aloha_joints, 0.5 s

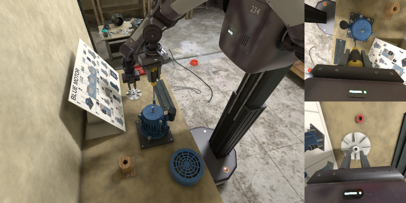R joints 75 36 -122 58 -48 9 30, 535 -337 64, 1 0 -100, -100 1 -1, 26. L joints 129 -9 -129 93 -44 37 -68, 448 -61 359, 0 2 -100, 99 16 0, 33. Torso joints 910. Base. Camera 577 473 821, -14 -65 -75, -97 25 -3
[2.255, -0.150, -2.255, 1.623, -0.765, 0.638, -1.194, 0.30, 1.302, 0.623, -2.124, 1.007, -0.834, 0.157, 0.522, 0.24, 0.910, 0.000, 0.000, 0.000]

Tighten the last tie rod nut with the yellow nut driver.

[2.257, -0.151, -2.267, 1.630, -0.738, 0.609, -2.367, 0.00, 1.299, 0.621, -2.125, 1.002, -0.833, 0.159, 0.521, 0.24, 0.912, 0.000, 0.000, 0.000]
